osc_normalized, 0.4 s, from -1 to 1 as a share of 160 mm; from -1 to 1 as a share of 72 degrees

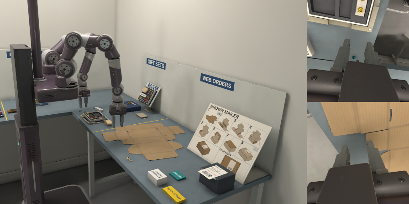R 317 -313 103, 0 2 -100, 98 -22 0, 38. L 275 209 77, 0 -1 -100, -100 0 0, 32. Base. Camera -346 -1752 742, 51 81 -29, 85 -52 4

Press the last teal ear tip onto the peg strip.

[-0.130, -0.676, -0.084, 0.000, 0.001, 0.206, 0.20, -0.013, 0.444, -0.126, 0.000, -0.001, -0.004, 0.32, 0.000, 0.000, 0.000]
